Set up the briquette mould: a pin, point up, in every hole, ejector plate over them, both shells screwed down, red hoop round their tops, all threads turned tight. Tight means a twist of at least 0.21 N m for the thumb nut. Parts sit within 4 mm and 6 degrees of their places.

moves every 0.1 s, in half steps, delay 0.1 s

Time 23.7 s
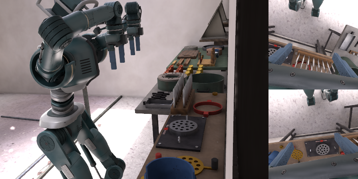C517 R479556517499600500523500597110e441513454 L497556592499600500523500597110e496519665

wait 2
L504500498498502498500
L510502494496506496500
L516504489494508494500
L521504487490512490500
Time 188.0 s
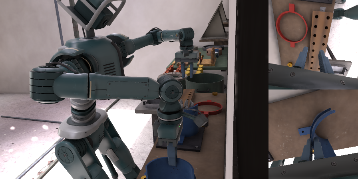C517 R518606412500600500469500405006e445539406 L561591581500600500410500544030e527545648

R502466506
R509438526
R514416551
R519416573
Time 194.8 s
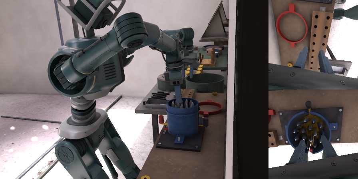C517 R537594503509600499486500401043e495515444 L561591581500600500410500544030e527545648

R454508406498480490500
R454514404498480490500
R456520406498480492500
R456526410500482492500
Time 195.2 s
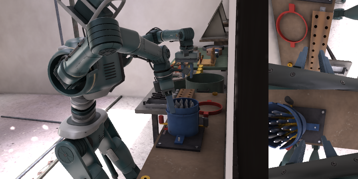C517 R526597480517598501504500400043e472519420 L561591581500600500410500544030e527545648

R456532412502484492500e395568428
R456538414502484494500e389586437
R458544414500484494500e388592453
R458548414500484492500e379588469
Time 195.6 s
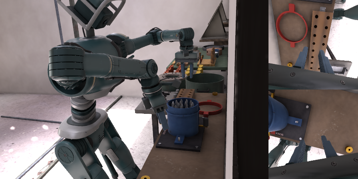C517 R517603463522597505516501401043e454531409 L561591581500600500410500544030e527545648

R458550416500482492500e381580487
R459550418502482494500
R459550418502484494500
R459548418500484492500
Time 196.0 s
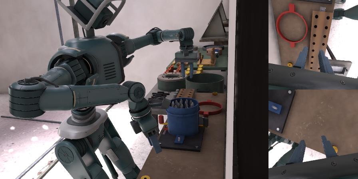C517 R508614445527596509529501404043e428549405 L561591581500600500410500544030e527545648

R461546424500484492500
R472534443500488496500
R483520465500492498500
R493508482
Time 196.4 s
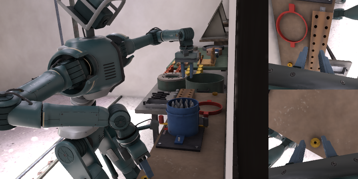C517 R499624428531594514540500408043e410556410 L561591581500600500410500544030e527545648

R498502494
R500500500
hold
R500502502
R500510510
